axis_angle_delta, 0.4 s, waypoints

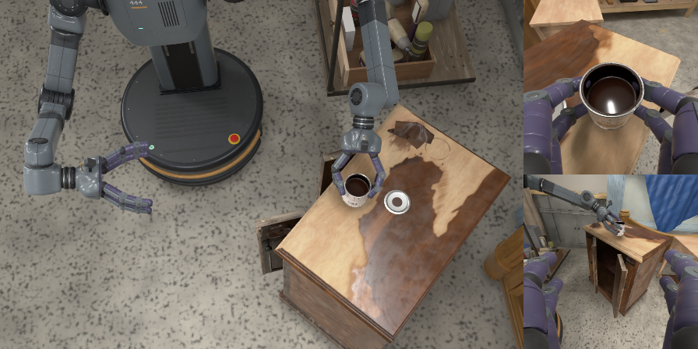R 616 -54 921, -2 97 -26, 100 4 8, 151, tips 22 -87 176, 22 87 176, -22 87 176, -22 -87 176. L 660 525 786, 81 -17 -57, -20 -98 0, 59, tips 22 40 175, 22 -39 175, -22 -42 176, -22 43 176. Camera 1278 255 2366, -40 0 -92, 9 100 -4

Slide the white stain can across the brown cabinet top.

right position: 0.0 0.0 0.0; rotation: 0.81 -0.55 0.21 0.1
left position: 0.2 -0.3 -2.6; rotation: 0.04 -0.52 -0.85 0.4; gripper: 4.7; thumb: 0.0 0.1 0.0; index: 0.0 -0.1 0.0; middle: 0.0 -0.1 0.0; ring: 0.0 0.1 0.0
